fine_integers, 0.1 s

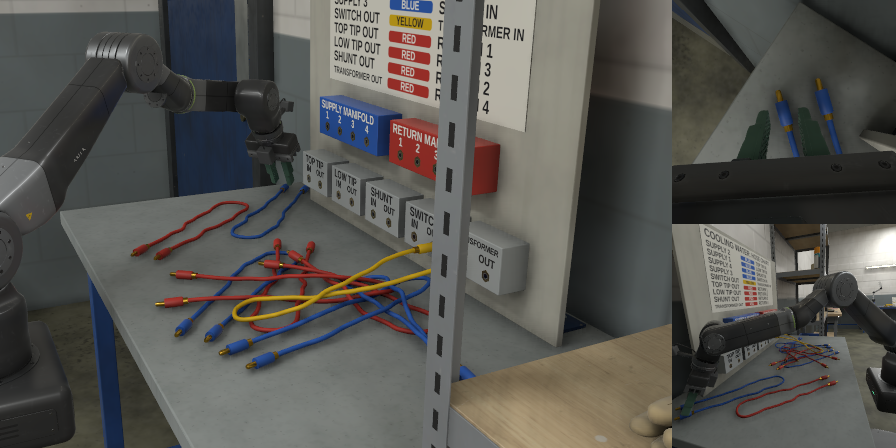R 745 469 34, 36 28 -89, 62 -79 0, 29. Base. Camera 60 -1128 498, 44 84 -31, 89 -46 1
74471,46875,3430,-27520,-9498,-6611,2933,0,0,0

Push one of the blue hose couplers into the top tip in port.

74874,47032,1990,-27510,-9493,-6633,2933,-3,2,1
